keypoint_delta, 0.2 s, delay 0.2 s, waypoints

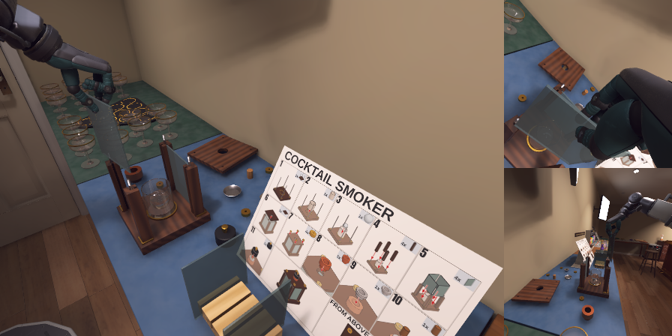R -331 230 584, 0 100 0, 62 0 79, 0, tips 15 40 121, 24 53 121, 6 52 122, -8 28 65, -17 31 57. Base. Camera 1457, -1 56 83, 100 2 0

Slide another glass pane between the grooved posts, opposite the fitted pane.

R501499499496499497502499504t504527486i497489496m499486492r500500498l501500501 B500500500
